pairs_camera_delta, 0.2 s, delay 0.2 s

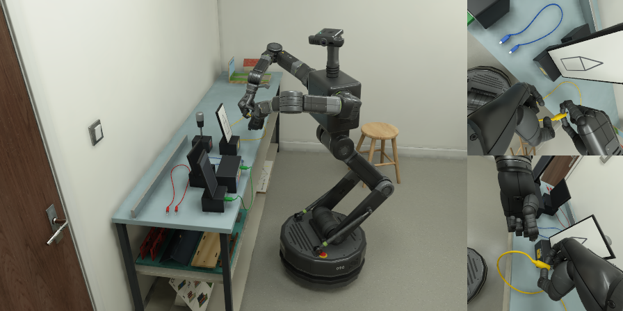R 91 -214 2266, 18 83 53, -69 49 -53, 0, tips 18 36 106, 19 57 107, 6 45 63, -10 43 56, -22 42 51. L 106 -199 2207, 3 -29 96, 31 -91 -28, 14, tips 17 -27 106, 17 -67 107, 6 -44 74, -10 -41 67, -22 -39 60. Base. Camera 1078, -5 -88 -47

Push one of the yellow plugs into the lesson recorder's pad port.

R: position x=+4 y=+9 z=-3 rotation rx=-0.3 ry=+0.2 rz=-0.7 grip=-1 thumb thumb_x=+2 thumb_y=+21 thumb_z=-11 index index_x=+6 index_y=-23 index_z=-21 middle middle_x=+0 middle_y=+0 middle_z=+0 ring ring_x=-1 ring_y=+0 ring_z=+0 little little_x=+1 little_y=+0 little_z=+1 | L: position x=+2 y=+2 z=+7 rotation rx=+0.6 ry=-0.1 rz=-0.2 thumb thumb_x=+0 thumb_y=+0 thumb_z=+0 index index_x=+0 index_y=+0 index_z=+0 middle middle_x=+0 middle_y=+0 middle_z=+0 ring ring_x=+0 ring_y=+0 ring_z=+0 little little_x=+0 little_y=+0 little_z=+0 | base forward=+0 left=+0 turn_left=+0.0
